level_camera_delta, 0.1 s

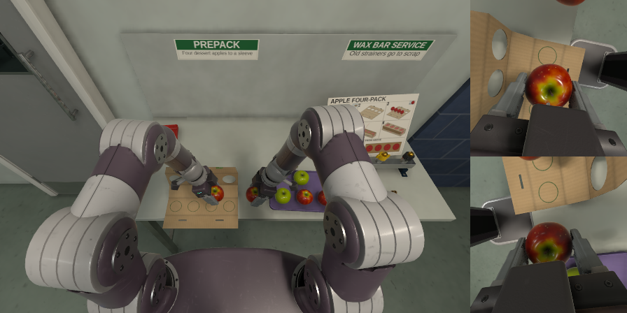R 76 732 366, -34 94 0, 0 1 100, 66. L -76 729 370, 35 94 1, 1 0 -100, 66. Base. Head 0 53. Camera 863, 0 80 60, 100 0 0

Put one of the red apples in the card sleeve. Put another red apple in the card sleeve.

R501500500500500500497 L501500500500500500497 B496549501 E500499
